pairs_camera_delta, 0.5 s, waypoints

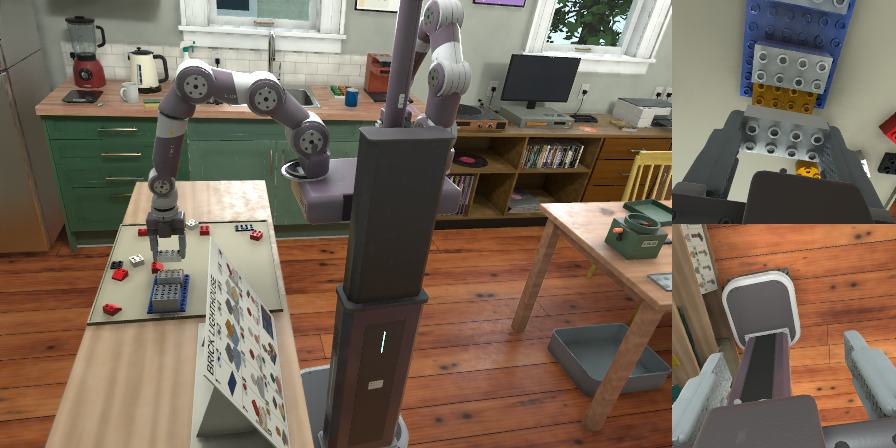R 190 -270 1640, -8 87 49, 96 -7 28, 94. L -467 82 1345, -9 86 50, -98 1 -19, 62. Base. Camera 866, 8 -86 -50

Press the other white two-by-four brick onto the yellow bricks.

R: position x=+0 y=+0 z=+1 rotation rx=+0.0 ry=+0.0 rz=-0.1 | L: position x=+1 y=+11 z=-2 rotation rx=-0.3 ry=-1.0 rz=-0.3 grip=-10 | base forward=+0 left=+0 turn_left=+0.0
